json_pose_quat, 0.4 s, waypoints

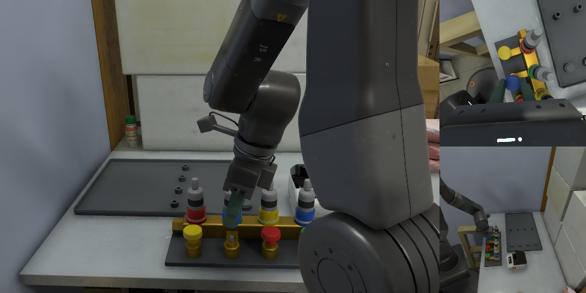R 362 39 850, 14 21 -97, 82 -58 -1, 31. Base. Camera -186 249 1228, 87 -30 -39, -33 -94 -1
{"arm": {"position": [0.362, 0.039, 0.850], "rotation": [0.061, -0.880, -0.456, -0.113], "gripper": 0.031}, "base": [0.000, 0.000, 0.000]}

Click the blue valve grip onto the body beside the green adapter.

{"arm": {"position": [0.362, 0.039, 0.837], "rotation": [0.061, -0.882, -0.454, -0.114], "gripper": 0.000}}
